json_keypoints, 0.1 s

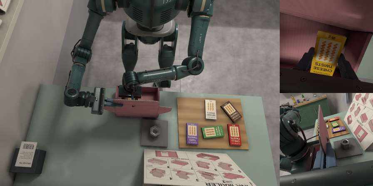R 527 -119 221, -3 95 -31, 100 2 -4, 2. L 450 -90 62, 11 -7 -99, 2 -100 7, 56. Base. Camera 814 -17 1063, -38 -2 -93, -6 100 0
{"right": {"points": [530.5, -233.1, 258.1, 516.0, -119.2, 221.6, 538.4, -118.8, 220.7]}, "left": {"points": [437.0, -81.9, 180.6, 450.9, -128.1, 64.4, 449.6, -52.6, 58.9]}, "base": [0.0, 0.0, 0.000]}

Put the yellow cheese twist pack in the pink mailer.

{"right": {"points": [530.2, -233.3, 257.9, 517.0, -119.3, 221.4, 537.0, -119.0, 220.6]}, "left": {"points": [447.8, -88.9, 144.7, 451.9, -124.0, 25.3, 450.5, -57.9, 24.1]}, "base": [-0.2, 0.0, 0.000]}
